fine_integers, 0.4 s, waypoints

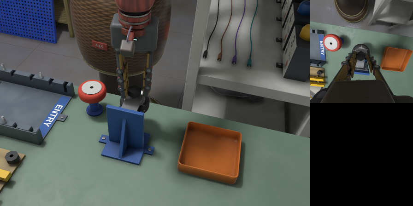R 509 268 144, 0 0 -100, -27 96 0, 36. Camera 1018 484 646, -67 -22 -71, -34 94 4
50905,26820,14408,-4208,31088,14,3576

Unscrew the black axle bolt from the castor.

50790,26727,14273,-4148,31098,54,4370
